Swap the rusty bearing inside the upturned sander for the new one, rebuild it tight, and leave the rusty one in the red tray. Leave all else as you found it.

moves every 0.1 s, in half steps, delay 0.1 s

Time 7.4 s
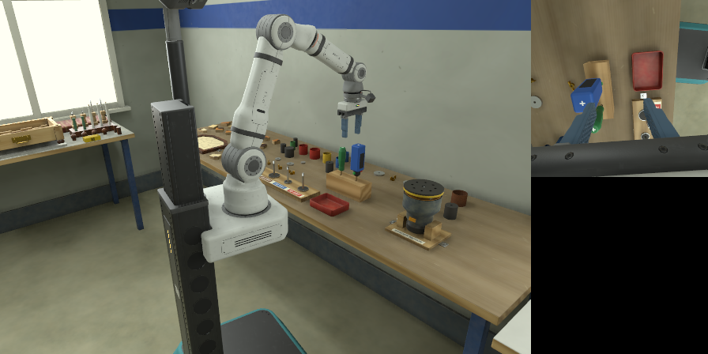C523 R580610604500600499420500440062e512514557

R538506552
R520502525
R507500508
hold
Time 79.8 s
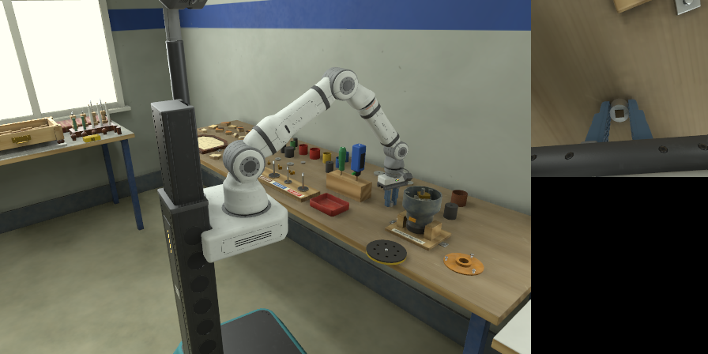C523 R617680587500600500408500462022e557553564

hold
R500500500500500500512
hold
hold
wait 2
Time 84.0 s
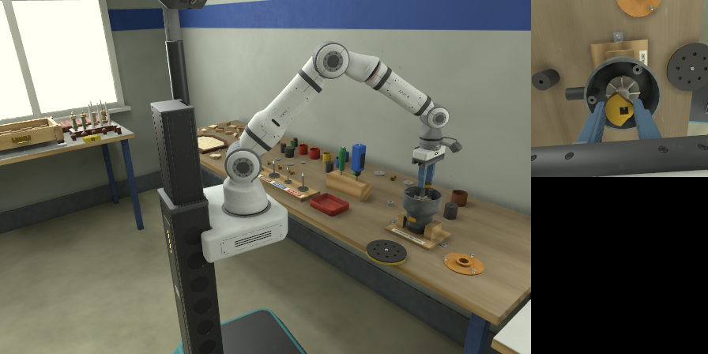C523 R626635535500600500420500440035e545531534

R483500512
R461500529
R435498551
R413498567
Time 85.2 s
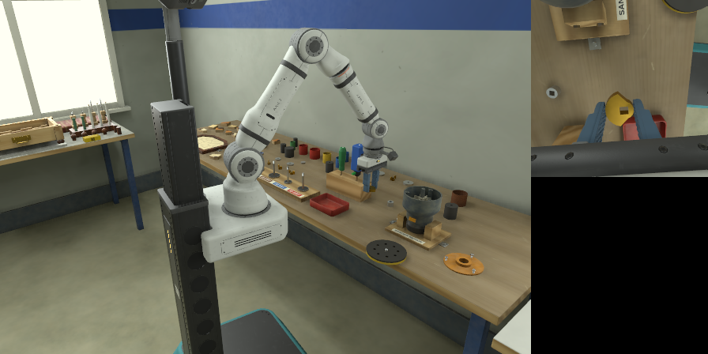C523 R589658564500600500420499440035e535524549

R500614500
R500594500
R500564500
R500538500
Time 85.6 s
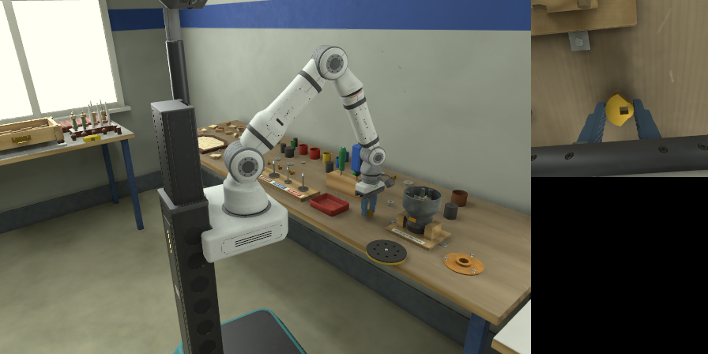C523 R588678564499600500420499440035e548536552

R499516498
hold
hold
R500502500500500500510
R500500500500500500509
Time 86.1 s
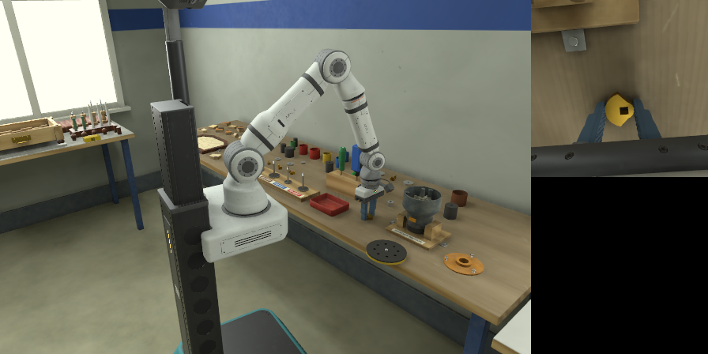C523 R589680564500600500420500440035e549537553

hold
hold
hold
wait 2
R499478498
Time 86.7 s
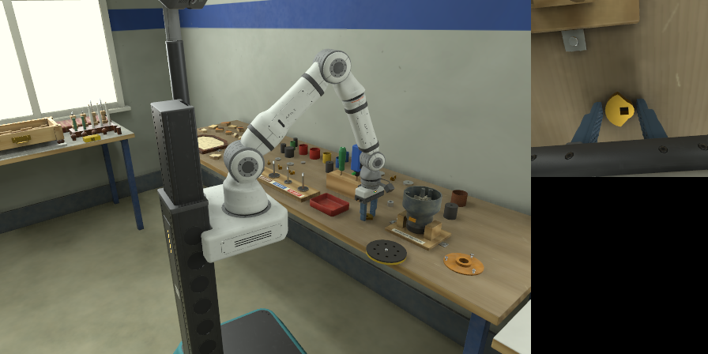C523 R589680564500600500420500440044e549537553

R499454498500502500524
R504424494500516500500
R509402490500532500500
R518392485500548500500
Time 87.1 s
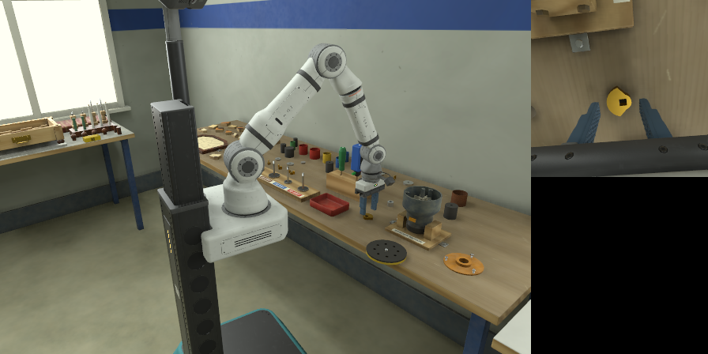C523 R589668563500600500416500446060e540528549

R523394481500562500500
R528400477500570500500
R531406474500570500500
R541416466500570500500
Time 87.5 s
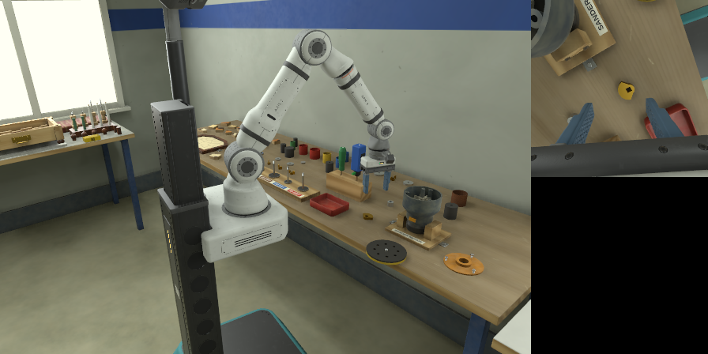C523 R595646559500600500401500490068e529520544

R551430458500570500500
R562450448500570500500
R572464440500570500500
R580478433500568500500
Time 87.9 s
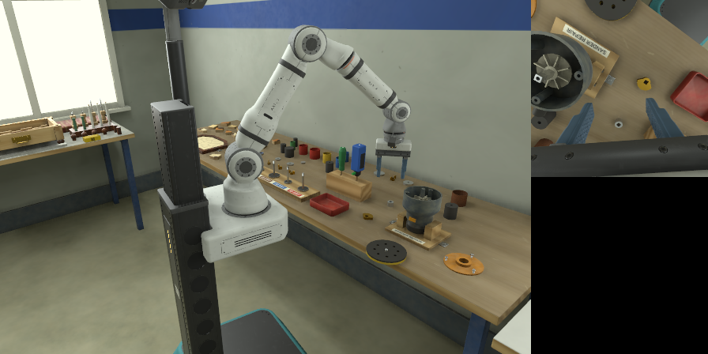C523 R606632549500600500409500541068e531521538

R584492432500566500500
R570512441500554500500
R551530458500538500500
R528558477497520499500
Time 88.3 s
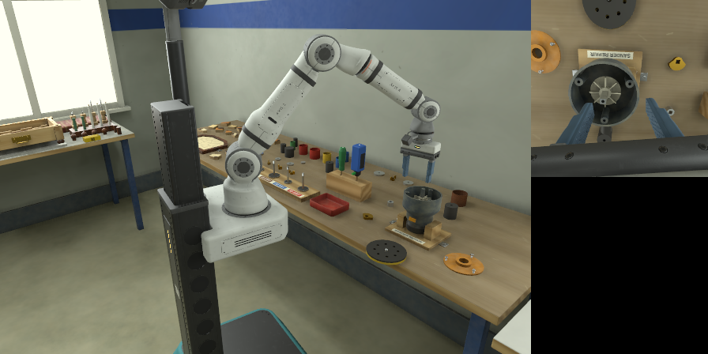C523 R622632536500600501435499576068e542528533

R510580492
R502574499500500500500
R500552500500500500460
R500526500499500498460
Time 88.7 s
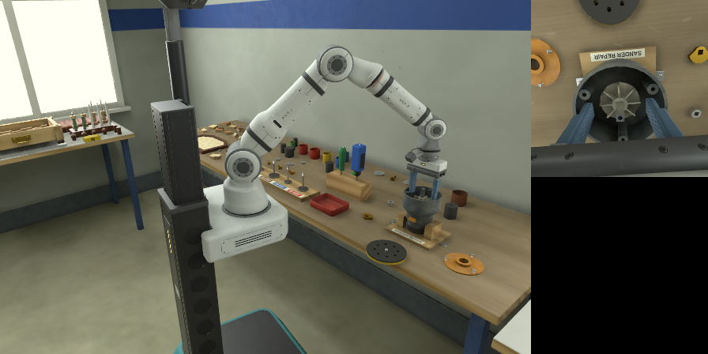C523 R625647534499600500440500580068e549535533

R498508501499500498460
R498498501500500500460
R500498500500500500460
R500500500500500500490
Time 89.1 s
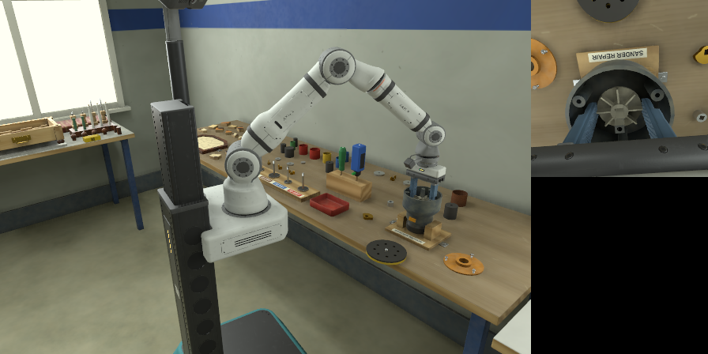C523 R625649534500600500440500580057e549535533

R500500500500500500490
R499498498500500500490
hold
hold
R500500500
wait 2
R500486500
R500470500
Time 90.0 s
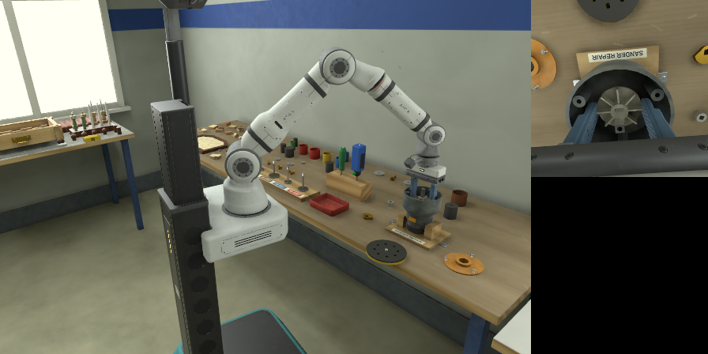C523 R625649534500600500440500580057e549534533

R499452498
R499444498
R500450500
R500464500
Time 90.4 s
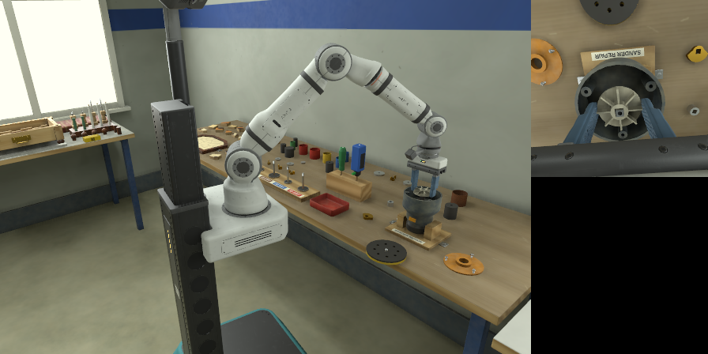C523 R625639534500600500440500580057e545531533

R498482501
hold
hold
hold
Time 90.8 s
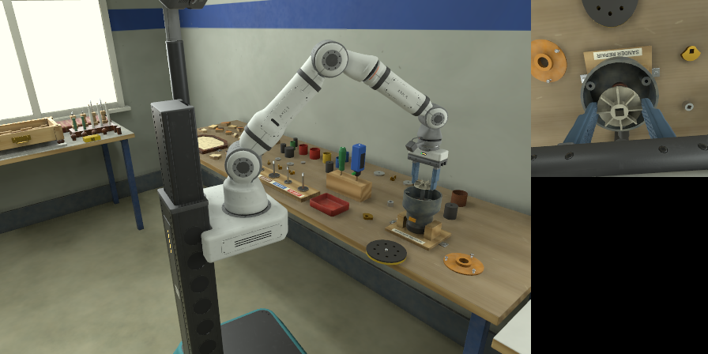C523 R624635534500600500440500580057e543530533

R505500520500498500500
R511502543500496500500
R520504574500494500500
R525504599502492499500
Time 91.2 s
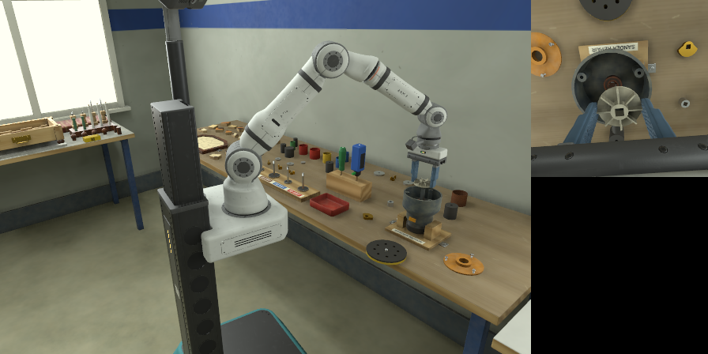C523 R627636543500600499438500579057e545531537

R528510613502490499500
R530518619500488500500
R530536614500486500500
R527556605502486499500
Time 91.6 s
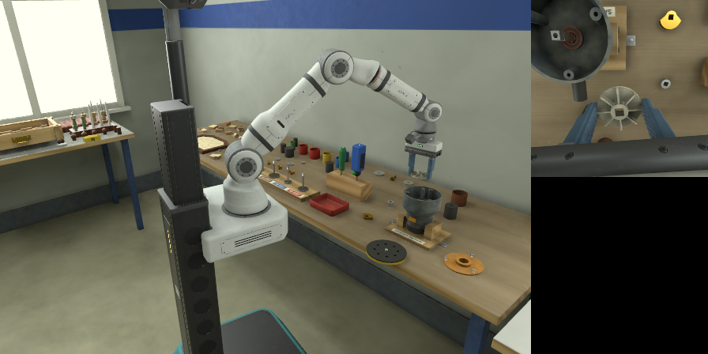C523 R633640567500600499431500573057e552540549

R522580586502486499500
R519598570500486500500
R516610556499486498500
R512612545501488497500
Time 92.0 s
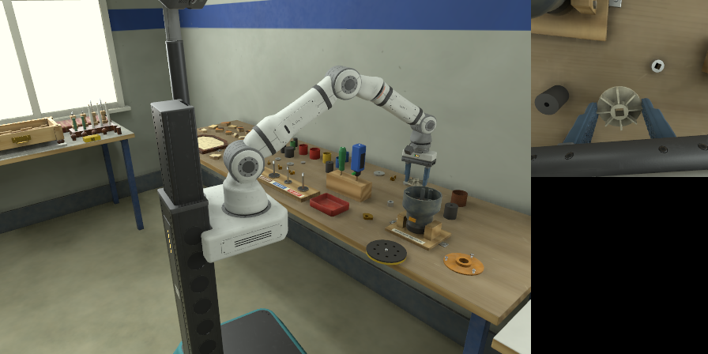C523 R638660583500600499424500565057e560555559

R508602527502492499500
R504586511502496499500
R501560504
R498534501
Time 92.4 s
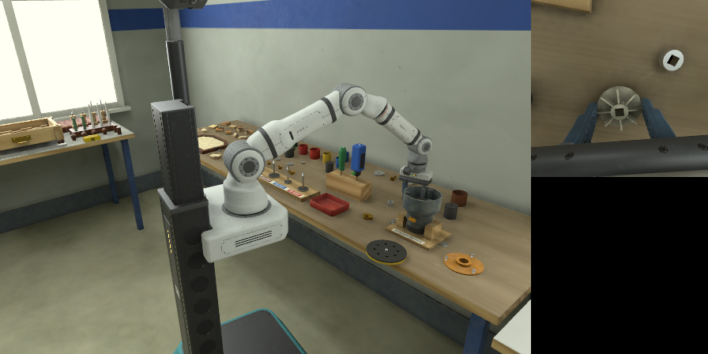C523 R639679587500600500422500562057e566567562

R499514498
R499504498
hold
hold
R500502500
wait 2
R500502500500500500511
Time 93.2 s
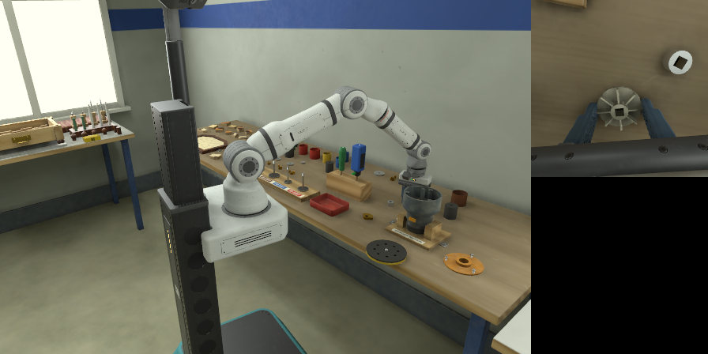C523 R639681587500600500422500562057e566569563

R500500500
hold
hold
hold
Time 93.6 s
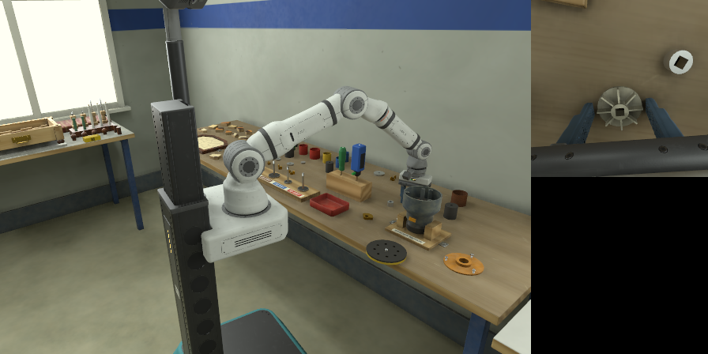C523 R639681587500600500422500562067e566569563

hold
hold
R500478500
R499452496500496500476
R493418479499486498500
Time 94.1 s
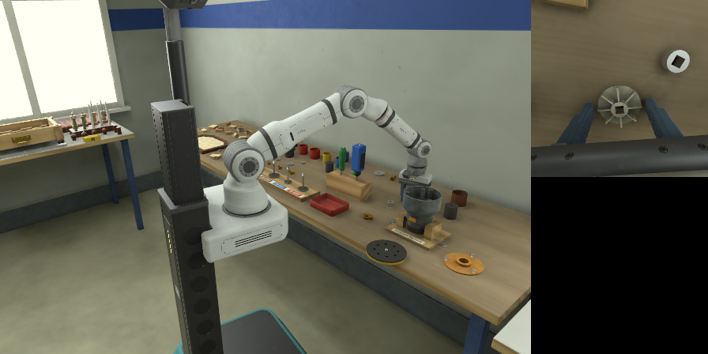C523 R639676587500600500421500561066e565565562

R488400460500474500500
R484390438500462500500
R479394425498452501500
R479396416498446501500
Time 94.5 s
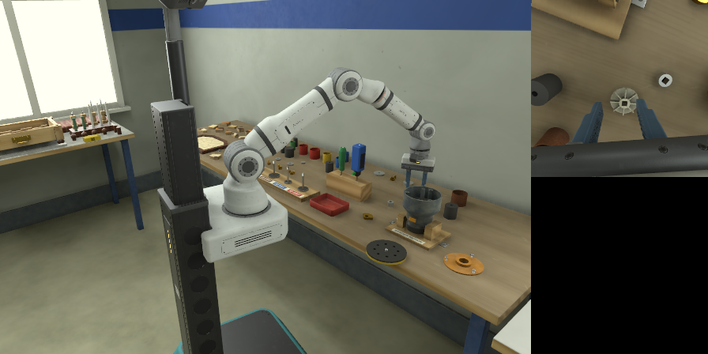C523 R635654575501600500408501538043e557548554

R477400413501446502500
R475410405501448502500
R472424397498450501500
R471446389498452501500
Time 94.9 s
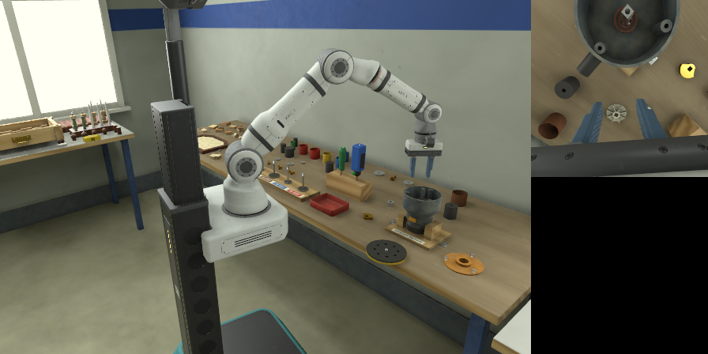C523 R630634555501600500400501500043e547534543

R472472387498458501500
R477504406500470500500
R483534436500480500500
R493570469
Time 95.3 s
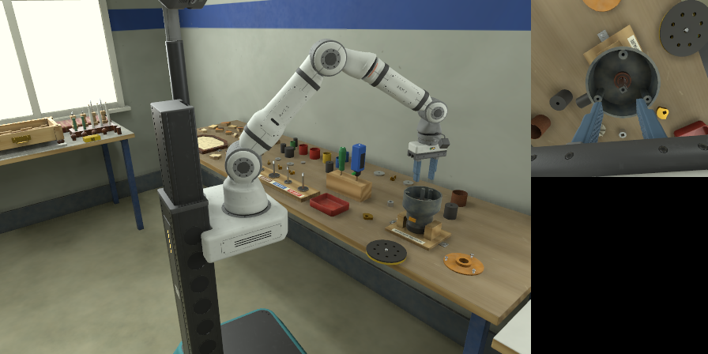C523 R625634535501600501403501476043e543529534

R499592490
R502582499498500501500
R501556502498500501460
R500528500500500500460
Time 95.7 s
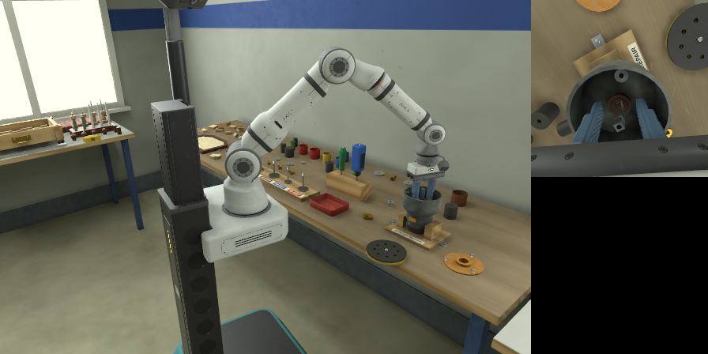C523 R625650534500600500403500475043e550535533

R500508500500500500460
R500500500500500500465
hold
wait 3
R498494501500456500500
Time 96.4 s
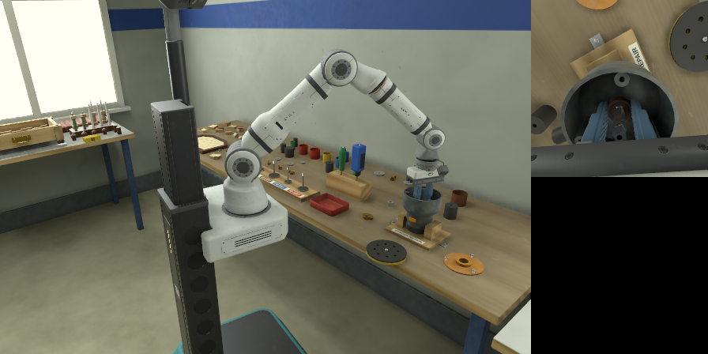C523 R625652534500600500403500475028e550536533

R500488500500412500500
R500484500500396500500
R500484500500410500500
R500484500500480500500
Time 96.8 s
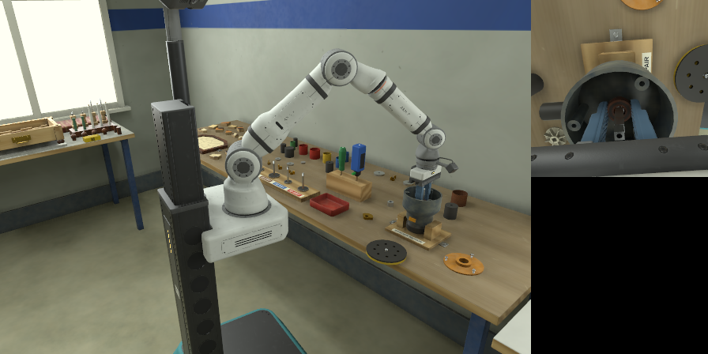C523 R625651534499600500433500425028e550536533

R500482500500558500500
R500482500499598498500
R497486499499606498500
R498488501502606499500
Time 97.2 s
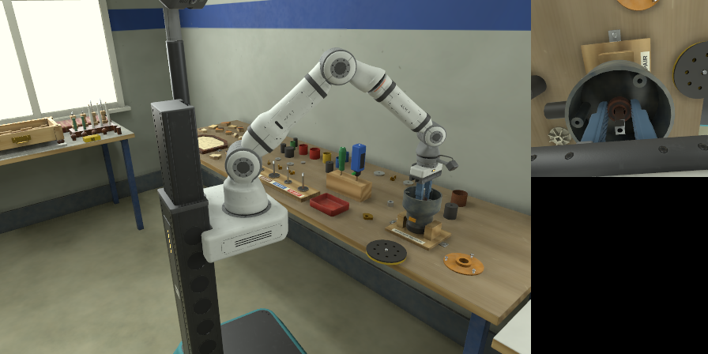C523 R625649534500600499409500458028e549535533

R498486501502606499500
R498484501500606500500
R498484501500592500500
R498482501500520500500
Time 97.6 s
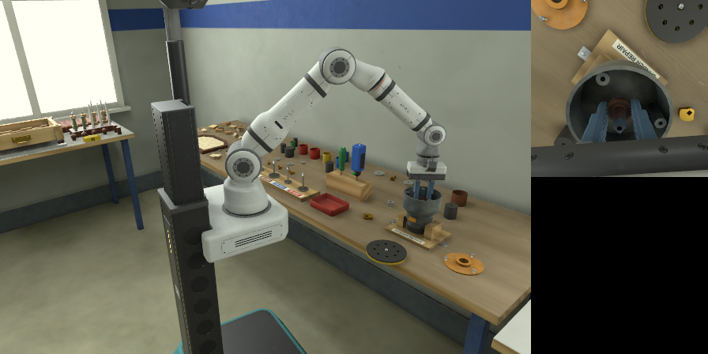C523 R625648534499600500406500533028e549534533

R500482500499442498500
R500480500499402498500
R500480500502394499500
R500480500500394500500
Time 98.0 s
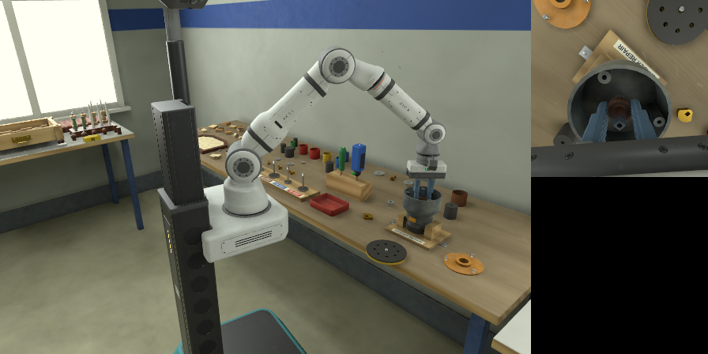C523 R625647534500600500400500493028e548534533

R500480500500394500500
R498480501500394500500
R498482501500408500500
R498482501500480500500
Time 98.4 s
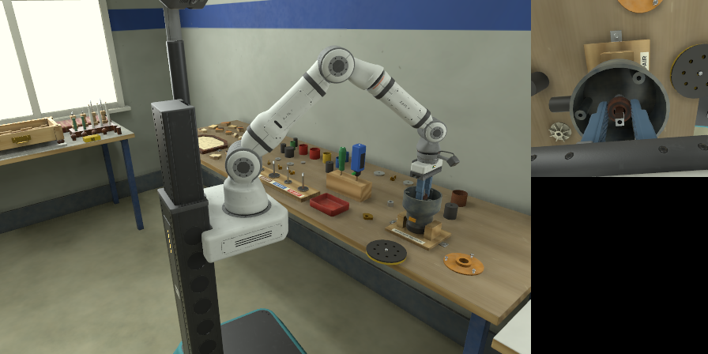C523 R625646534500600500433500425028e548533533

R498470501500560500500
R498468501501598497500
R498472501501606497500
R497478499502606499500
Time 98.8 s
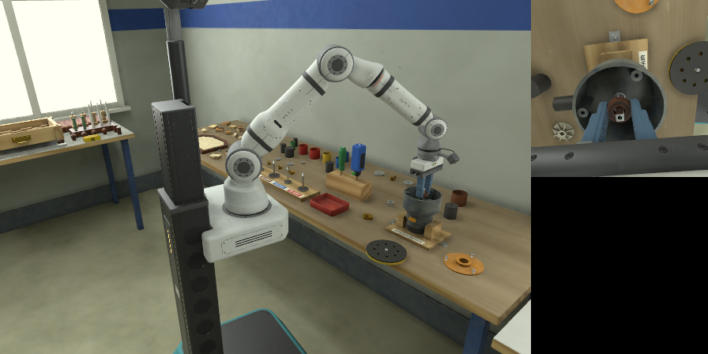C523 R625643534500600500409500458028e546532533

R498480501500606500500
R498480501500606500500
R498480501500592500500
R498482501500520500500
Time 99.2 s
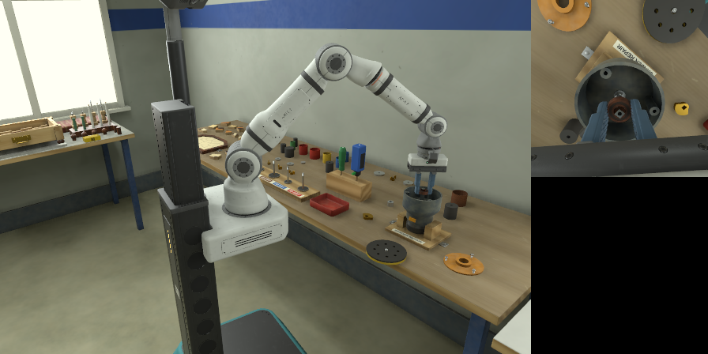C523 R625641534500600500406500533028e546532533

R498482501499440498500
R498480501501402497500
R498480501500394500500
R500482500500394500500
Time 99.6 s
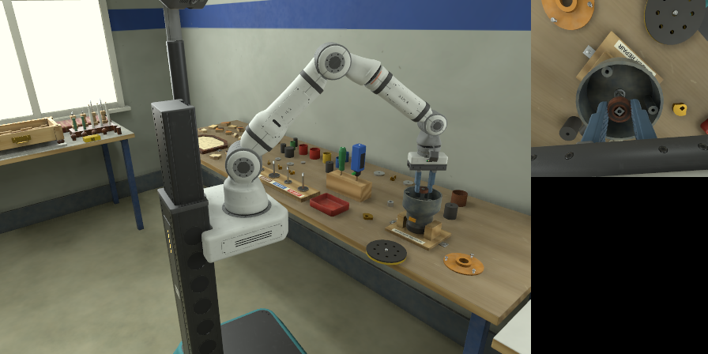C523 R625640534500600500400500493028e545531533

R498482501500394500500
R498482501500394500500
R498482501500408500500
R498482501500480500500
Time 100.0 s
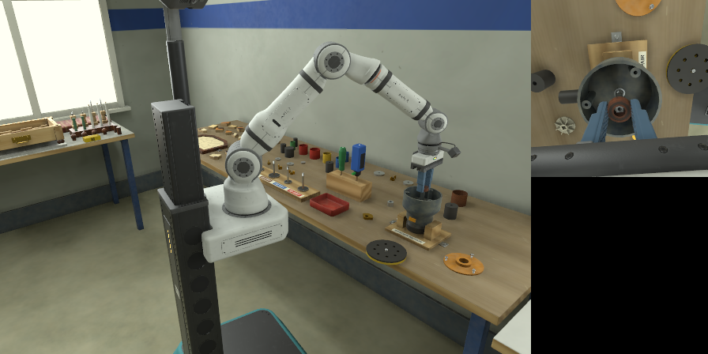C523 R625639534500600500433500425028e545531533

R497482499500558500500
R497490499500598500500
R499496498500598500500
R498492501500562500500
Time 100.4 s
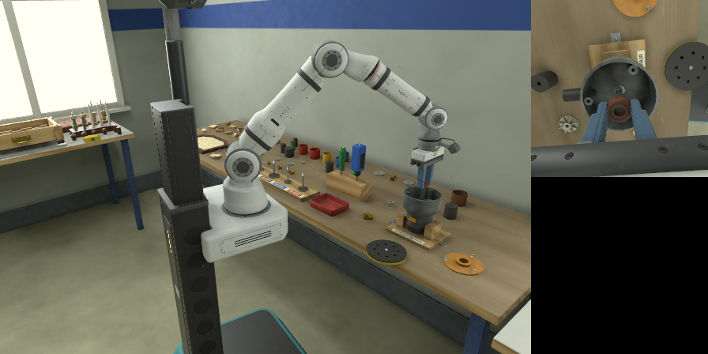C523 R625636534500600500409500458028e544530533

R498488501
R498504501
R499510498501500502500
hold
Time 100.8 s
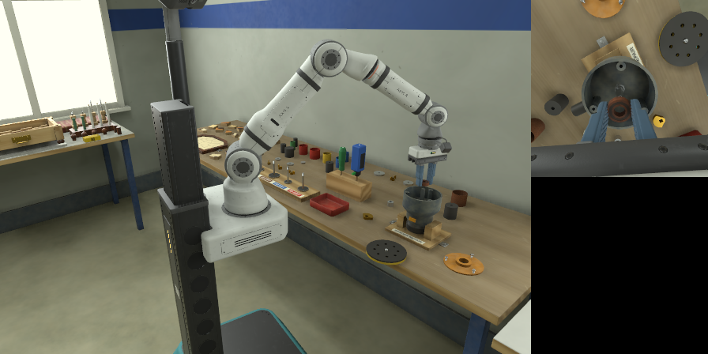C523 R624635534500600500403500475028e544530533

R500498500
hold
hold
R485498512
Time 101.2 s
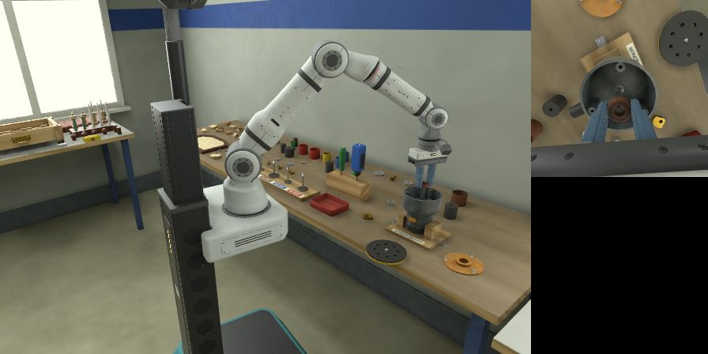C523 R625635534500600500403500475028e544530533

R464498525
R440498545
R420500561
R406500570
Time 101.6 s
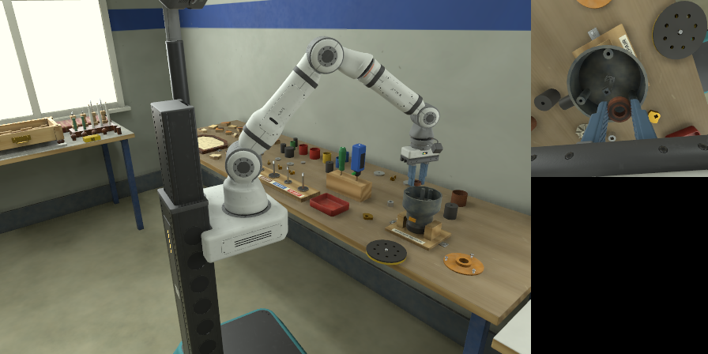C523 R615635541500600500403500475028e536524537

R401500574502500499500
R401498574
R401498574
R401500574
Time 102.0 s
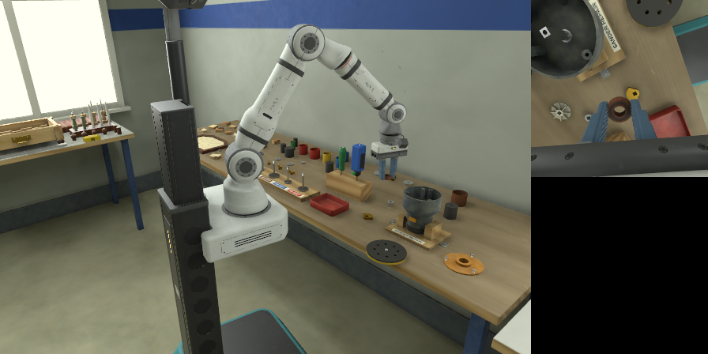C523 R594635557501600500403501475028e522516543

R402500575
R400500576
R401502574
R405512572
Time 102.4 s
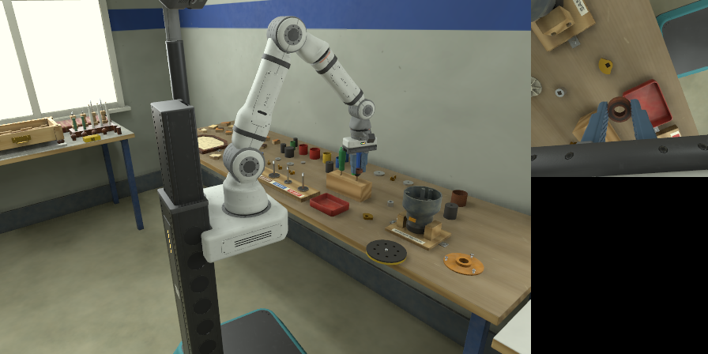C523 R573636573501600500403501475028e509511547

R413528567
R437558550
R464586530
R486604514
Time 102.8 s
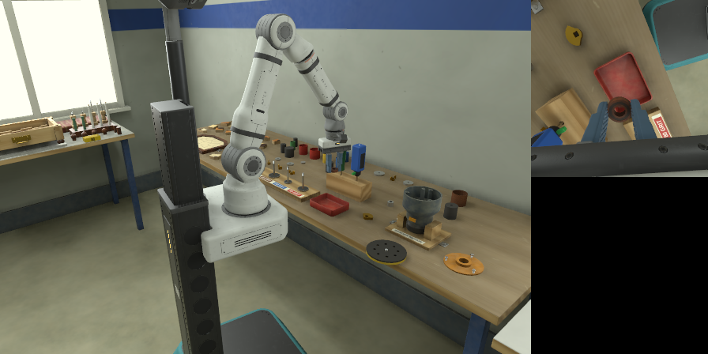C523 R557644585501600500403501475028e510513555

R498606505
R500584500
R499556498
R499526498
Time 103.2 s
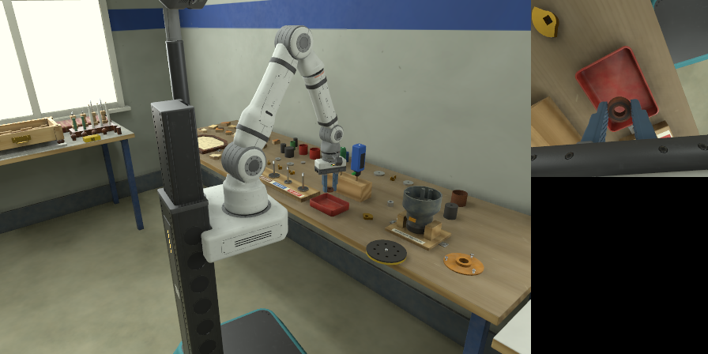C523 R556664586500600500403500475028e523522564

hold
hold
hold
hold
hold
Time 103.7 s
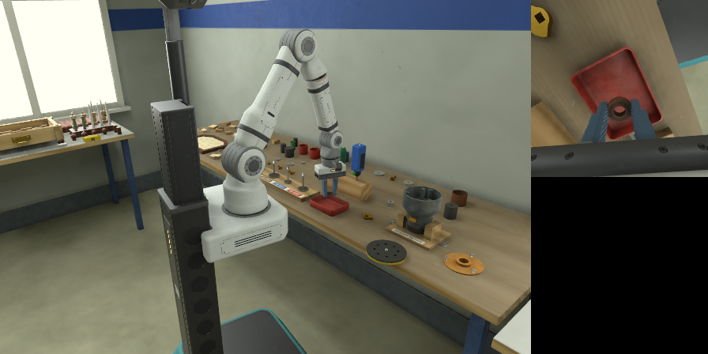C523 R556666586500600500403500475028e524522564

R501498502
hold
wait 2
R500514500
R500532500
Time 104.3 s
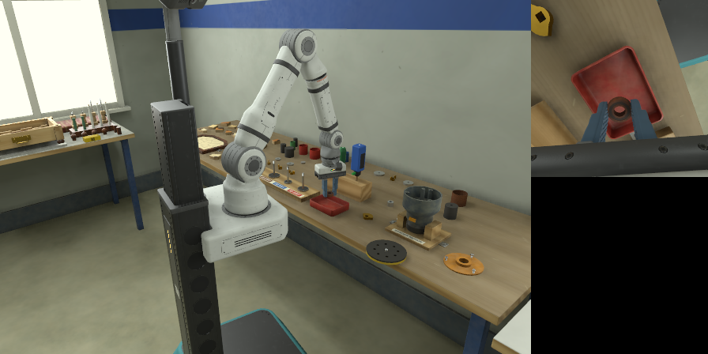C523 R556666587500600500403500475028e525523565

R502550499
R500556500
R499544498
R500528500
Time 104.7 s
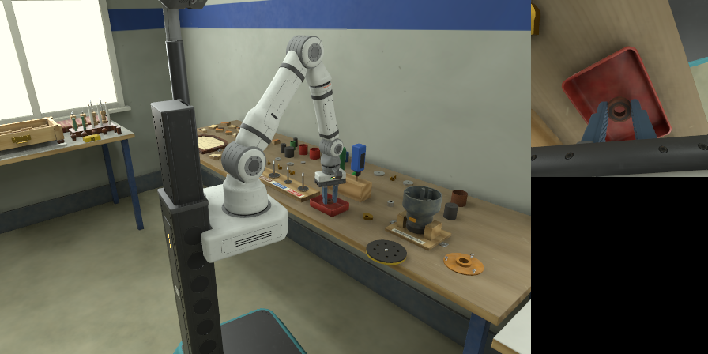C523 R556677587500600500403500475028e532530570

R499512498
hold
hold
R500500500500500500515
hold
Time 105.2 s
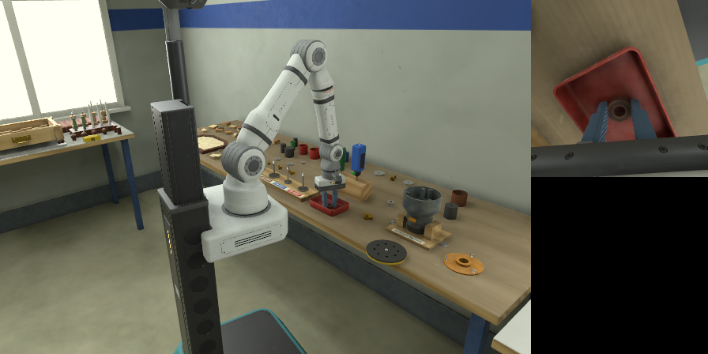C523 R556679586500600500403500475028e533531571

hold
hold
hold
hold
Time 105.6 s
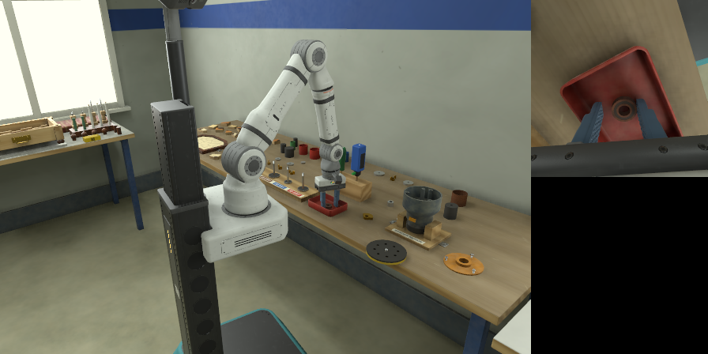C523 R556679586500600500403500475043e533531571

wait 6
R497478499
R497450499
R497414503500498500500
R496390508500492500504
